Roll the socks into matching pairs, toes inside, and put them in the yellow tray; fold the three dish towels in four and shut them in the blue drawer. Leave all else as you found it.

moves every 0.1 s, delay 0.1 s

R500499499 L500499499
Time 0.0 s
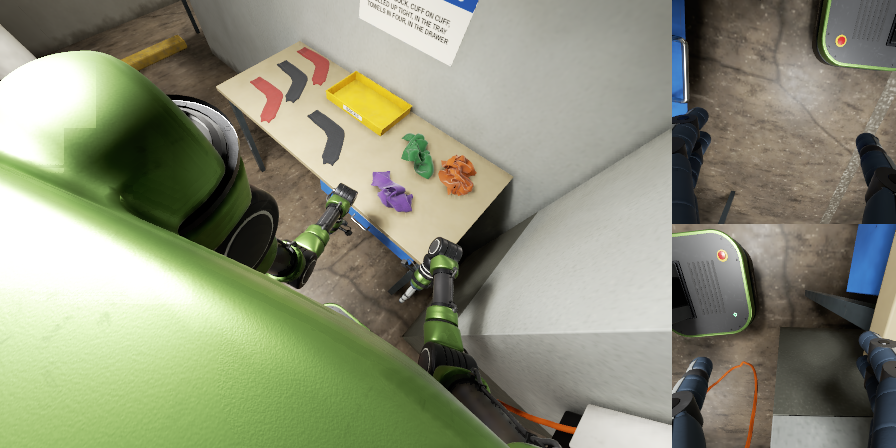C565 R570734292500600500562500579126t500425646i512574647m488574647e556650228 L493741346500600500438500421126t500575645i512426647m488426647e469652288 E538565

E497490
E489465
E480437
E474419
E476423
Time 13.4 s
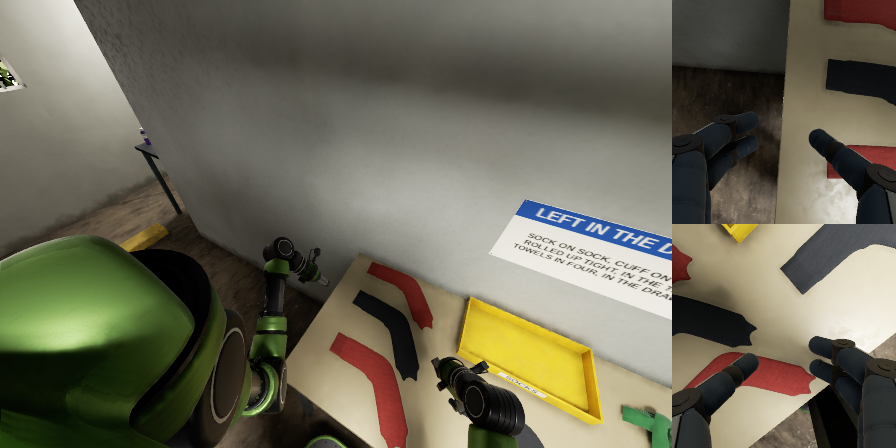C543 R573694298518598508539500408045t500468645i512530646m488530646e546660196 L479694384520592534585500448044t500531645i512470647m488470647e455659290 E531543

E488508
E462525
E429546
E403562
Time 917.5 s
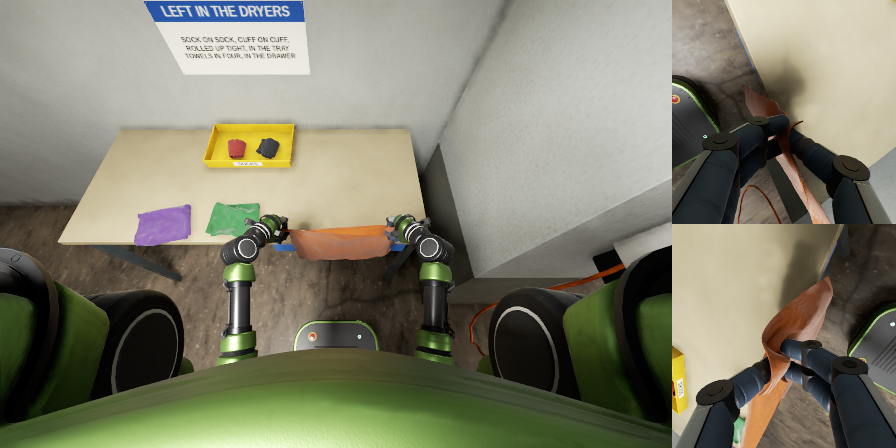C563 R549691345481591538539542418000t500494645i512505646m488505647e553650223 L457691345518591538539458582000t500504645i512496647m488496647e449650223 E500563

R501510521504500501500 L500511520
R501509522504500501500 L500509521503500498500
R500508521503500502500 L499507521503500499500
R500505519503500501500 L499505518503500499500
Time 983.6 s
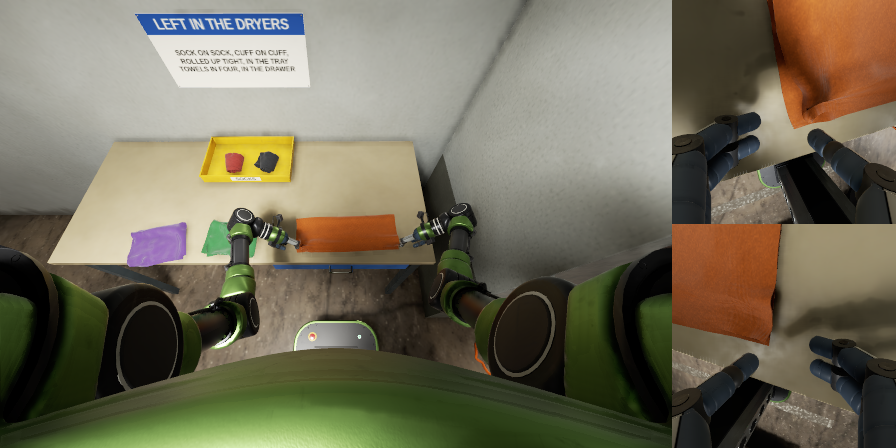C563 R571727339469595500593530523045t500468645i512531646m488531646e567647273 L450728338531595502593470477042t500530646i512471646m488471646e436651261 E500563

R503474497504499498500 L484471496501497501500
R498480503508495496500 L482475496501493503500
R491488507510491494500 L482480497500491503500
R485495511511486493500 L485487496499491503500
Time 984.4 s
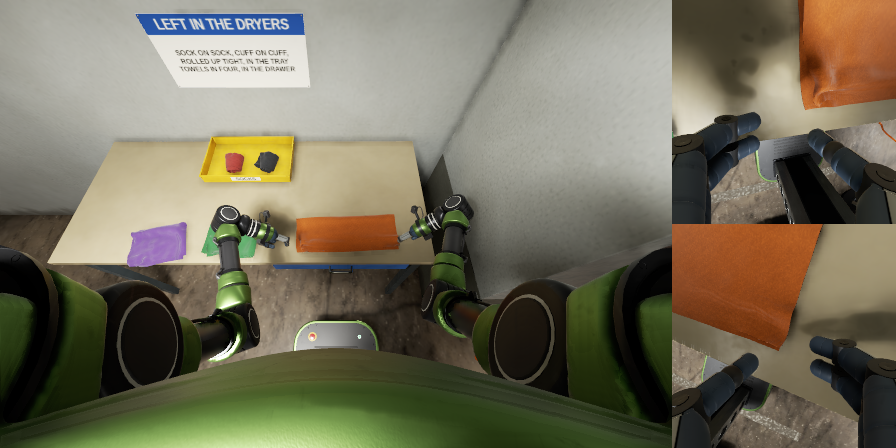C563 R566720343478597510588515544046t500468645i512531646m488531646e562649267 L441717336526596505596475488042t500530646i512471646m488471646e436653255 E500563

R475503510511480494500 L492499494498493502500
R474503509510480494500 L492499495498494502500
R474503509510480495500 L493499495498494502500
R473503508510480494500 L493499495498494502500
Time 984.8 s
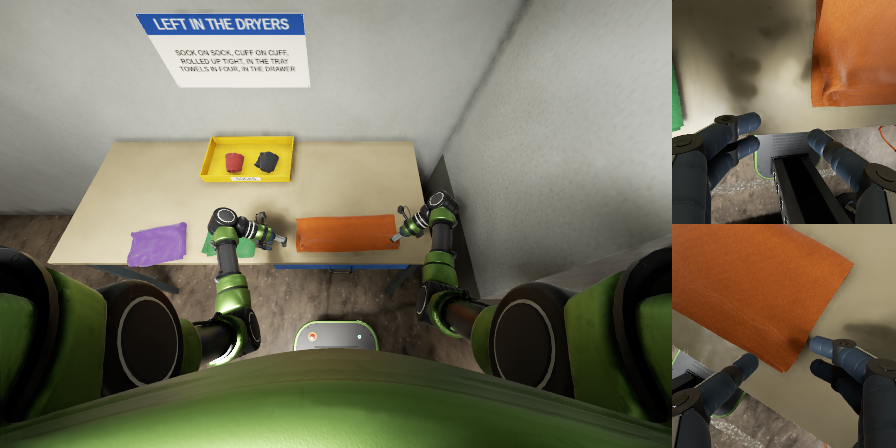C563 R558721347482597517577503563046t500468645i512531646m488531646e559650267 L438717334524597504597477496042t500530646i512471646m488471646e437653252 E500563

R473503507511480495500 L493500495498494502500
R473502506510479495500 L494500495498494502500
R473501505510479496500 L494500495498494502500
R472501505509478496500 L494499495498494502500
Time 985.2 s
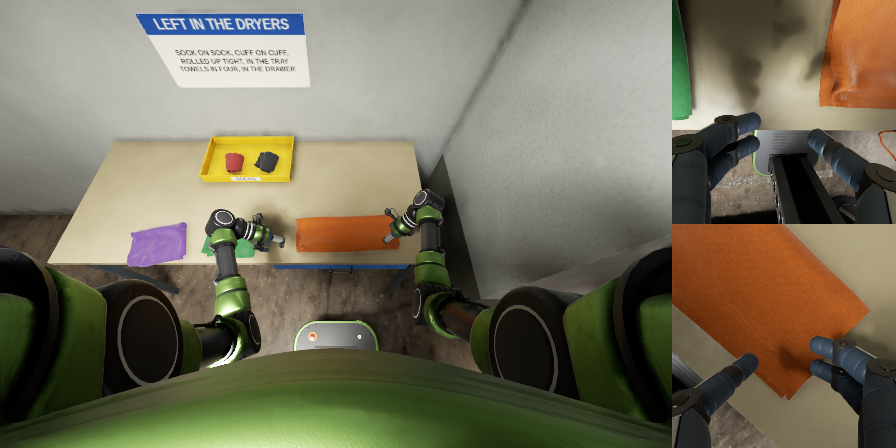C563 R550722349483596524562492578046t500468645i512531646m488531646e556650266 L436717333521598503598479502042t500530646i512471646m488471646e437653251 E500563

R471501504509479496500 L494499495498494501500
R471501504509479496500 L494499495498494501500
R471501503509479496500 L494499495498494501500
R472500502509478496500 L494500495498494502500
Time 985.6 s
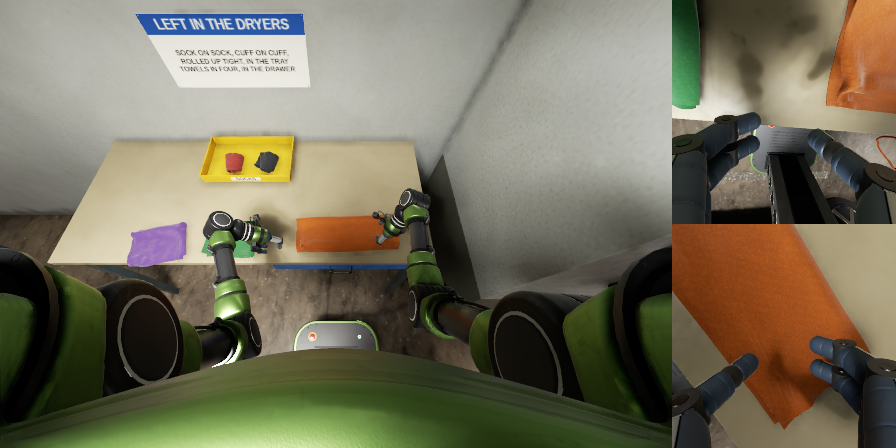C563 R541723351481594529542481589046t500468645i512531646m488531646e553650266 L434717332520598502598480509042t500530646i512471646m488471646e438653249 E500563

R472500500509478496500 L494500495498494502500
R472500499508478496500 L495500494498494502500
R471500498508478496500 L495499494498495501500
R471500497507478496500 L495499495498495501500
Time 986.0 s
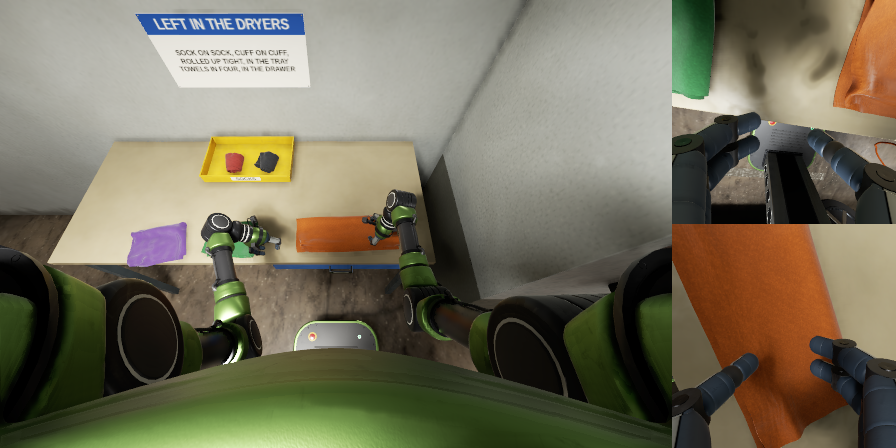C563 R532723352478592533519471594046t500468645i512531646m488531646e551650265 L433717330518598501597482516042t500530646i512471646m488471646e438653248 E500563

R471500496507478497500 L495499495498495501500
R471500495507478497500 L495499495498494501500
R471500494507478497500 L495499495498494501500
R471499494507478497500 L495499495498494501500
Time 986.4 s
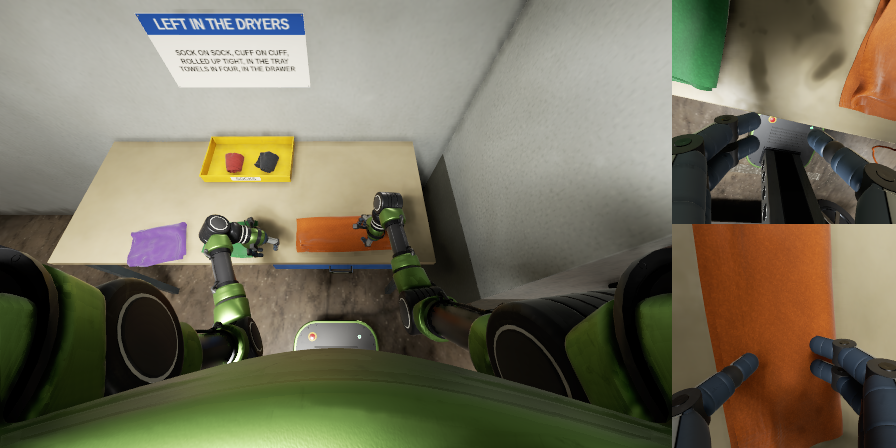C563 R523723351474590534496464593046t500468645i512531646m488531646e548651265 L431717329517599500596484522042t500530646i512471646m488471646e439654247 E500563

R471499493507478497500 L496500495498495501500
R472499493507478497500 L496500495498495501500
R473500492506477497500 L496500495498495501500
R473500492506477497500 L495499495499494501500
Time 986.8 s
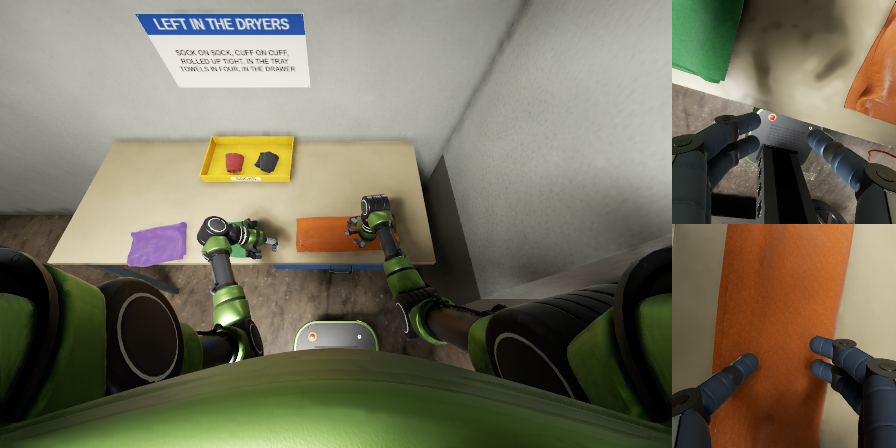C563 R514723350469589534473458587046t500468645i512531646m488531646e546651263 L430717328516599499595485528042t500530646i512471646m488471646e439654245 E500563

R475500492505478497500 L496499495499494501500
R482499494504484497500 L497499496499496501500
R490499496
hold
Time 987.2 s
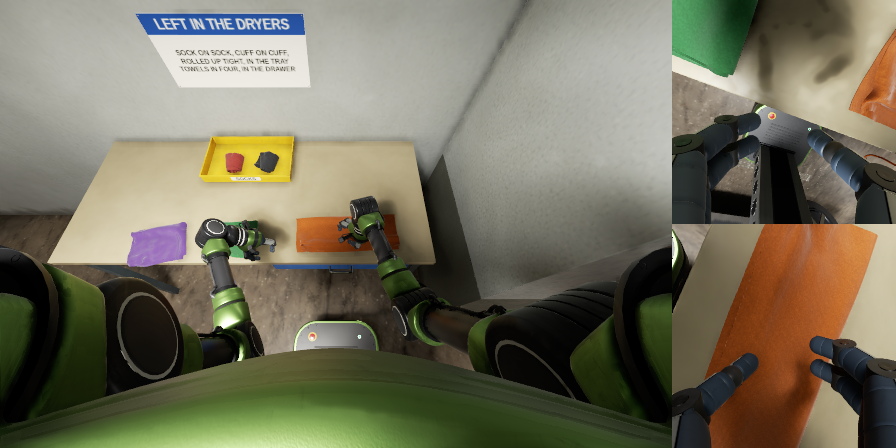C563 R507723348465588531454455576046t500468645i512531646m488531646e544651263 L428717327515599498593486533042t500530646i512471646m488471646e440654244 E500563

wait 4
L501499499
hold
hold
R493499496501493499500 L500499498500498501500
R485499492503486498500 L498499496499496501500
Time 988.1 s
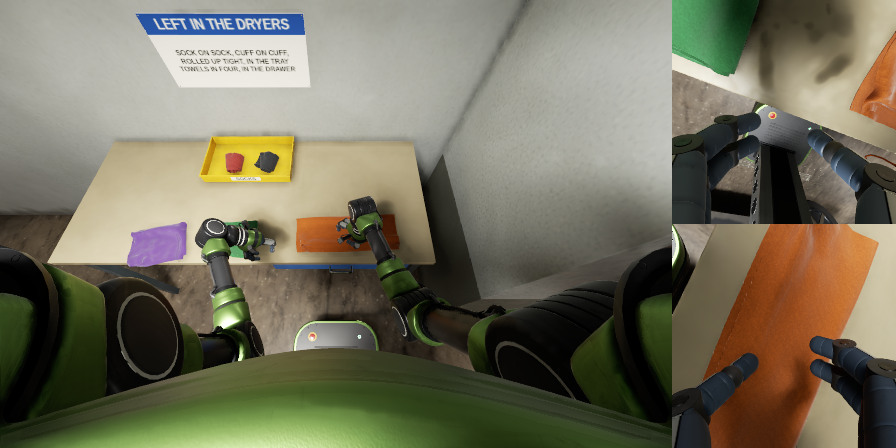C563 R506723347465588531452455575046t500468645i512531646m488531646e544651263 L428717327515599498593487533042t500530646i512471646m488471646e440654244 E500563

R478499488504481497500 L497499495499495501500
R475500486505478497500 L496499495499495501500
R475500485505478496500 L496499495499495501500
R475500485505477496500 L496500495498495501500
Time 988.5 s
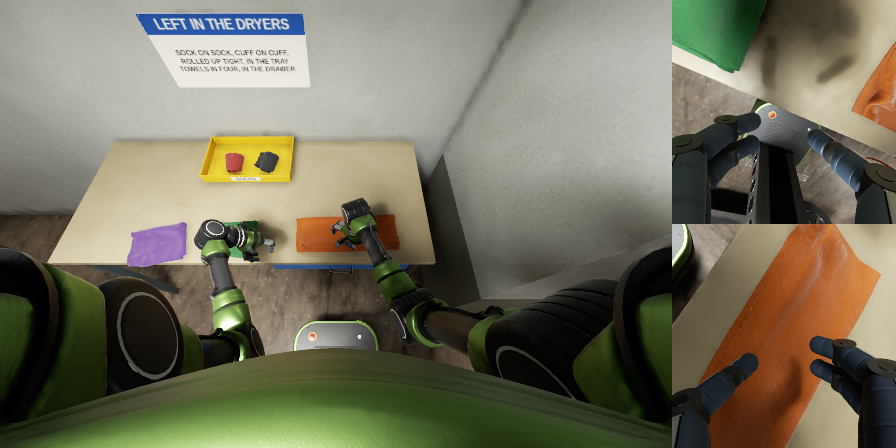C563 R500723345462588528439454565046t500468645i512531646m488531646e543651262 L427717326514599498592488537042t500530646i512471646m488471646e440654243 E500563

R476499484504477496500 L496499495498494501500
R477499483504477496500 L497499495498494501500
R479499483504477496500 L497499495498494501500
R480499483505477496500 L497499495499495501500
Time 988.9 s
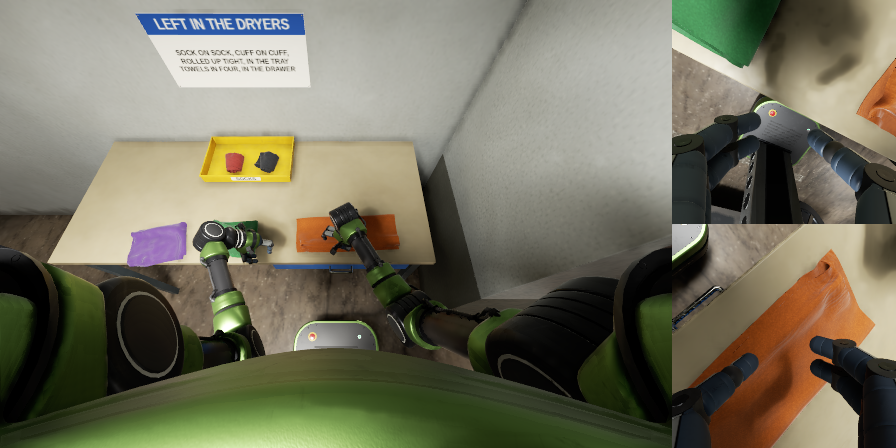C563 R493723340460589522424454546046t500468645i512531646m488531646e541651260 L426717325513599497590490543042t500530646i512471646m488471646e441654242 E500563

R480499483504477496500 L496499495499495500500
R481499483504478496500 L497499495499495500500
R482499483504478495500 L497499496499494500500
R482499482504478495500 L497499496498494501500
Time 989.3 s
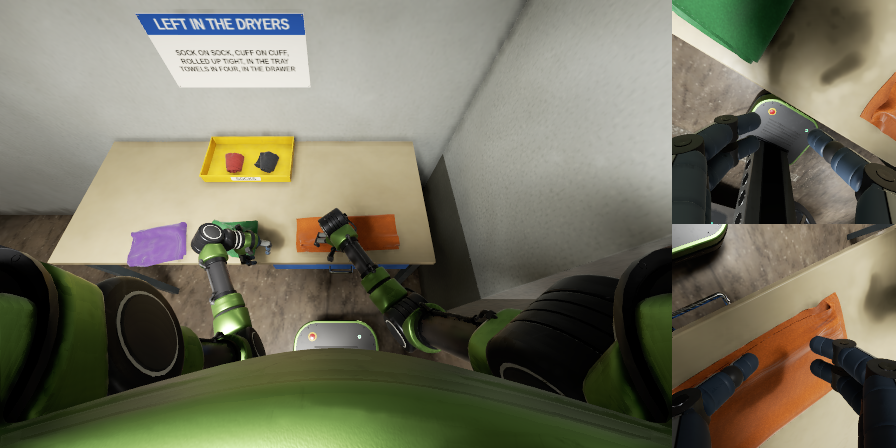C563 R486723335460590516413457523046t500468645i512531646m488531646e540651259 L425717323513599496587491548042t500530646i512471646m488471646e442654241 E500563

R482499481504477494500 L497499495498494501500
R483499481504477494500 L497499495499495501500
R484499481503477494500 L497499495499495501500
R485499481503478494500 L497498495499495501500
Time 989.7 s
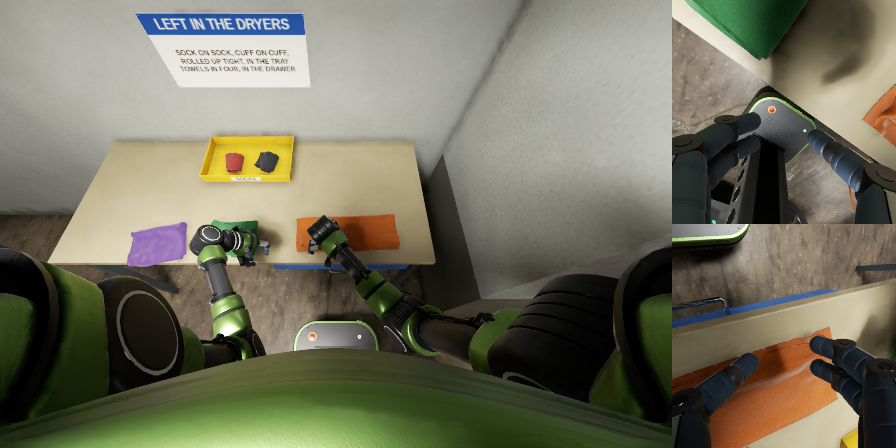C563 R481723330462592511408462500046t500468645i512531646m488531646e539652257 L424717322513599495584492554042t500530646i512471646m488471646e442654240 E500563

R485499480503478494500 L497498496499494501500
R485499480504478494500 L497499495499494500500
R486498480504477495500 L497499495499494500500
R487498481504477495500 L497499495499495500500
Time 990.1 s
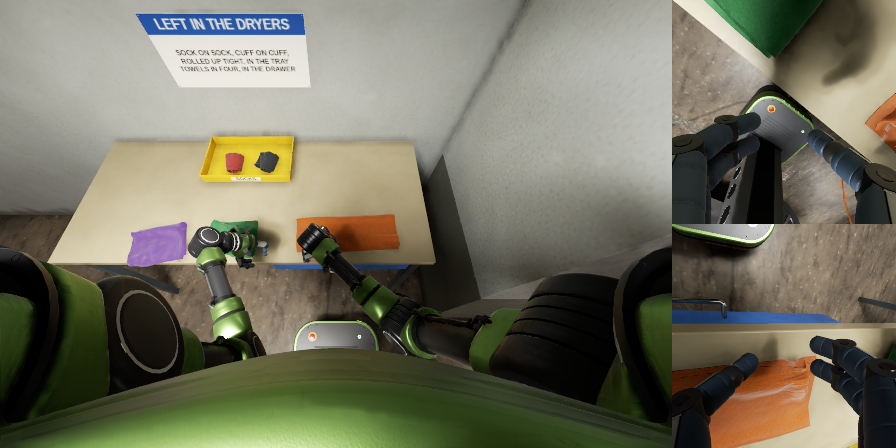C563 R476723324466594505408468477046t500468645i512531646m488531646e538652255 L423717321512599494581493559042t500530646i512471646m488471646e443654238 E500563

R488498481503478494500 L498498495499495501500
R489499481503478493500 L498498495498495501500
R490499481504478493500 L498499495498495501500
R490498482504478492500 L497499496499494500500
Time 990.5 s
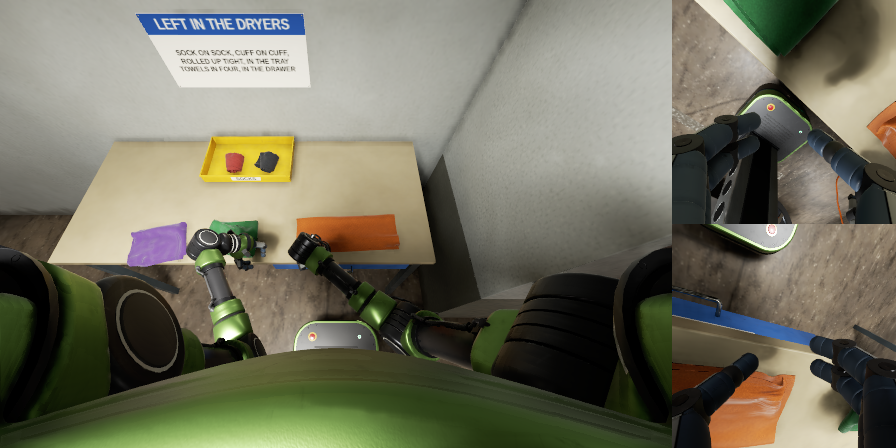C563 R472723318472596501415475454046t500468645i512531646m488531646e537652254 L422716320512599494577494563042t500530646i512471646m488471646e444653237 E500563

R490497482504478492500 L497499496499494500500
R490497482504479492500 L497498495499494500500
R491496482504479492500 L498498495499495501500
R492496483505479492500 L498498495499495501500
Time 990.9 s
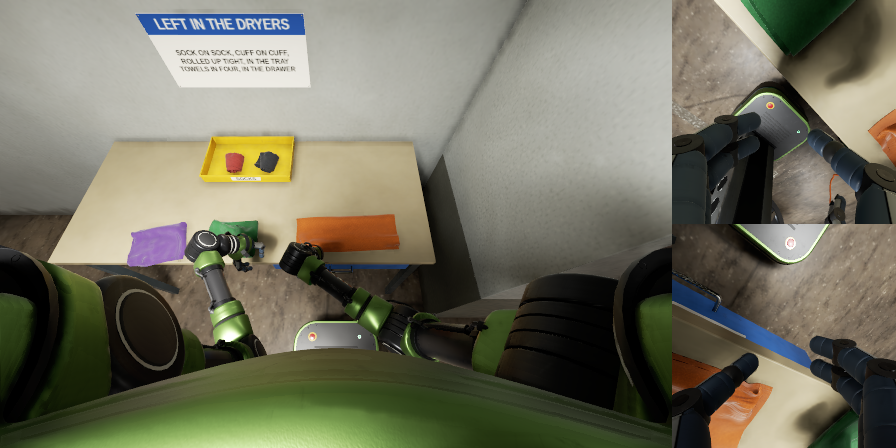C563 R469722313480598499426484434046t500468645i512531646m488531646e536652252 L420716319513599493573496568042t500530646i512471646m488471646e444653237 E500563

R492496483505479492500 L498498496499495501500
R492496482505478492500 L498498495499494500500
R493495483504478491500 L498499495499494500500
R493494483504479491500 L498499495499494500500
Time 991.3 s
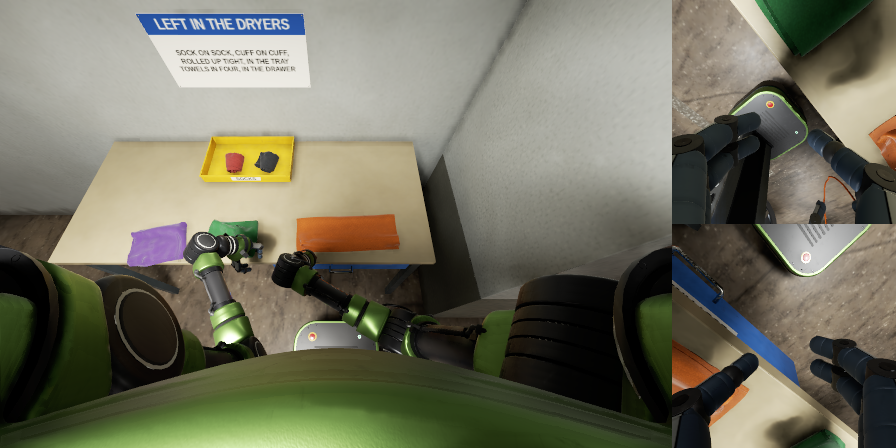C563 R466721308489599501442494419046t500468645i512531646m488531646e536652250 L420716318512599493569497572042t500530646i512471646m488471646e445653235 E500563

R494494484504480492500 L498499495499495500500
R494495485504481493500 L498498496499495501500
R497496487503484494500 L498498497499496501500
R498497489503487495500 L499498497
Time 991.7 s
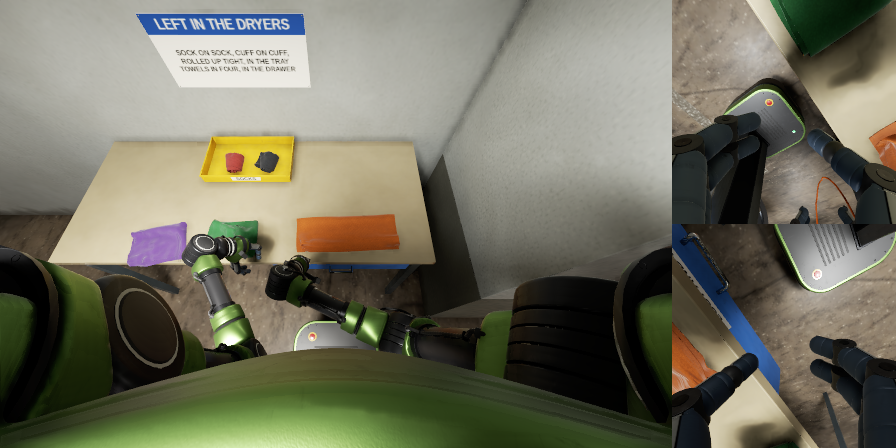C563 R464720303498600504461502408046t500468645i512531646m488531646e536652249 L419716316513599492565498576042t500530646i512471646m488471646e446653235 E500563

L500499498500498500500
L500499498
R500499498
R500499498500499500500
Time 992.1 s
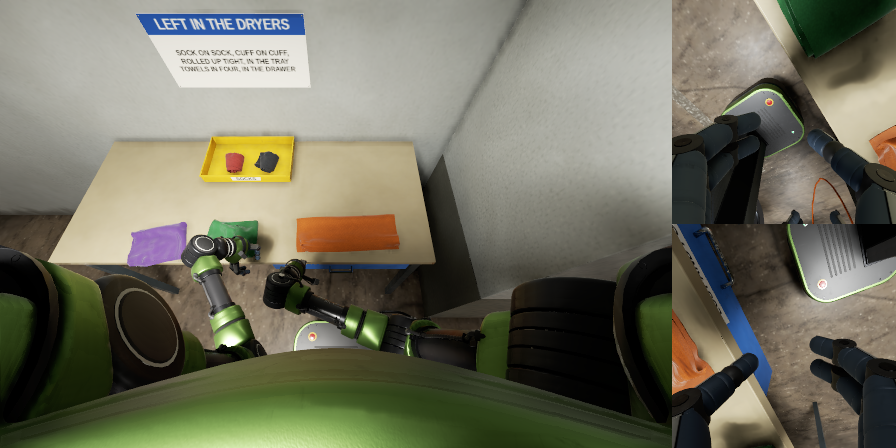C563 R463719301502600506472506404046t500468645i512531646m488531646e537652248 L418716316513599492563498578042t500530646i512471646m488471646e446653234 E500563

hold
hold
hold
B500504495
B500510486
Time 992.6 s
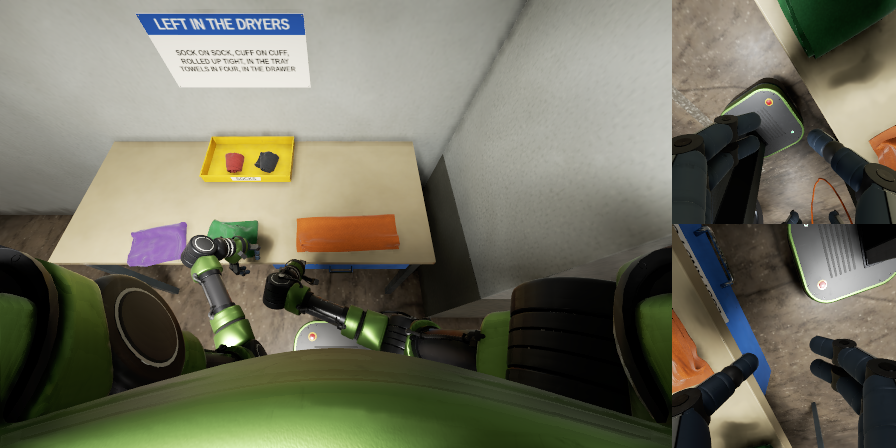C563 R463719301502600506473506404046t500468645i512531646m488531646e536652248 L418716316513599492563498578042t500530646i512471646m488471646e446653234 E500563

B501518475
B501525465
B502532456
R498500500 B503538447
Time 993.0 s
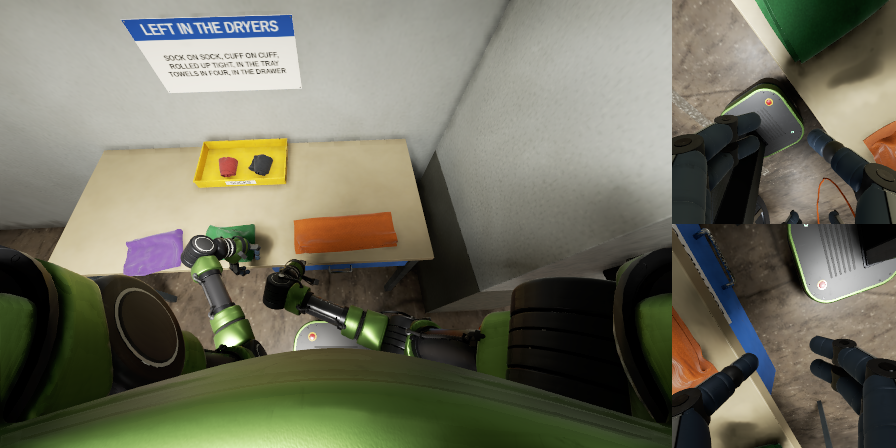C563 R466720304501600506473506404046t500468645i512531646m488531646e538654251 L421717319512599492563498578042t500530646i512471646m488471646e448654238 E500563

B504543439
L500500500 B504548431
B505552425
B505555421
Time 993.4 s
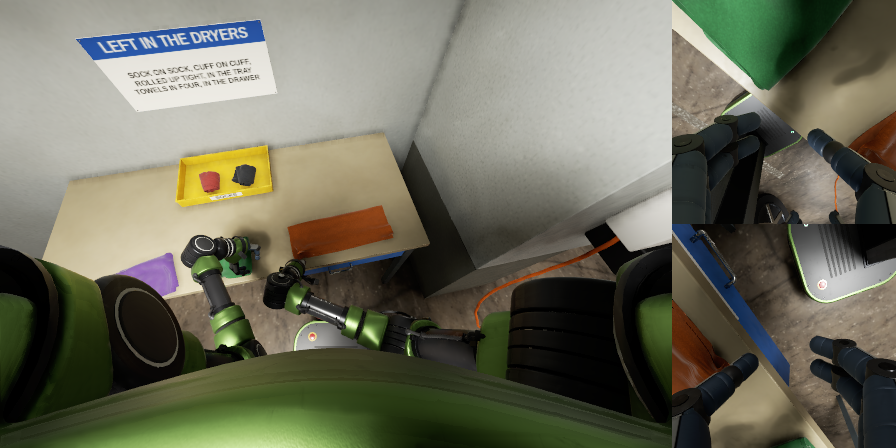C563 R466721304502600506471506404046t500468645i512531646m488531646e538654250 L421717320512599492564498577042t500530646i512471646m488471646e447655238 E500563

B506557418
B506559416
B506560415
B506559416
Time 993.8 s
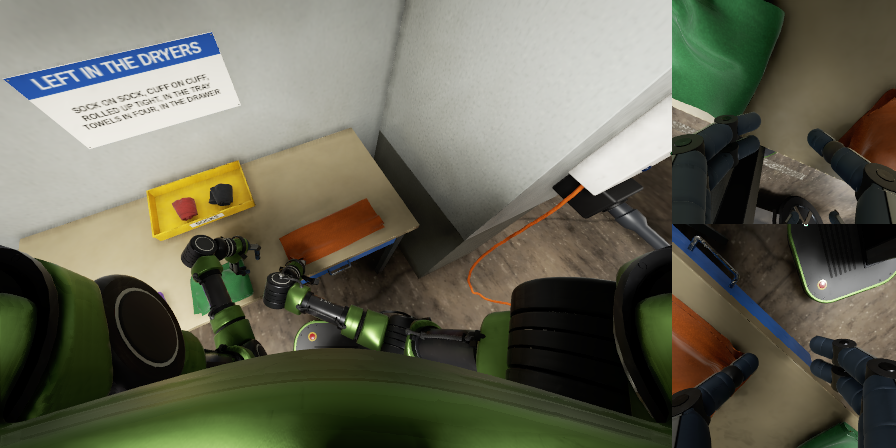C564 R468721303502600506470506405046t500468645i512531646m488531646e540655248 L423718320512599492565498576042t500530646i512471646m488471646e449656237 E500563

B506557418
B506555422
B505552426
B504548432
